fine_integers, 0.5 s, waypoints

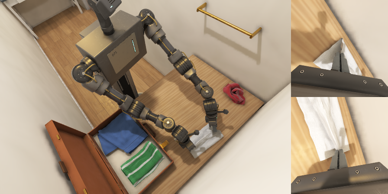R 720 -103 834, 42 10 -90, 88 -29 38, 2. L 773 98 830, 51 -22 -83, 37 -82 44, 2. Base. Camera 749 -359 1927, -41 28 -87, 74 66 -14
72026,-10289,83402,23090,17496,6066,211,77312,9818,82954,26159,6897,6489,210,0,0,0

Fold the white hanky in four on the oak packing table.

74197,-10726,91366,20348,16199,8359,275,78544,9395,90933,24387,7083,8696,275,1,0,1
